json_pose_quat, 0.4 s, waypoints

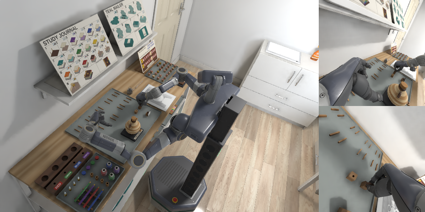R 513 12 54, 4 -15 -99, 99 13 2, 0, tips 15 39 124, 17 51 125, 6 43 72, -10 40 64, -21 39 58. L 475 409 245, -17 -76 -63, -93 33 -14, 59, tips 15 3 124, 15 -97 126, 6 -44 74, -10 -41 66, -21 -40 59. Base. Camera -193 1053 1321, 33 -63 -70, -80 -58 15
{"right": {"position": [0.513, 0.012, 0.054], "rotation": [0.064, 0.660, 0.747, -0.044], "gripper": 0.000, "thumb": [0.015, 0.039, 0.124], "index": [0.017, 0.051, 0.125], "middle": [0.006, 0.043, 0.072], "ring": [-0.010, 0.040, 0.064], "little": [-0.021, 0.039, 0.058]}, "left": {"position": [0.475, 0.409, 0.245], "rotation": [0.311, 0.495, -0.755, 0.298], "gripper": 0.059, "thumb": [0.015, 0.003, 0.124], "index": [0.015, -0.097, 0.126], "middle": [0.006, -0.044, 0.074], "ring": [-0.010, -0.041, 0.066], "little": [-0.021, -0.040, 0.059]}, "base": [0.000, 0.000, 0.000]}

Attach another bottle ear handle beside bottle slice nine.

{"right": {"position": [0.513, 0.012, 0.064], "thumb": [0.015, 0.045, 0.123], "index": [0.017, 0.045, 0.124], "middle": [0.006, 0.043, 0.069], "ring": [-0.010, 0.041, 0.061], "little": [-0.021, 0.040, 0.055]}, "left": {"position": [0.475, 0.409, 0.246], "thumb": [0.015, 0.004, 0.125], "ring": [-0.010, -0.040, 0.065], "little": [-0.021, -0.039, 0.059]}, "base": [0.000, 0.001, 0.000]}
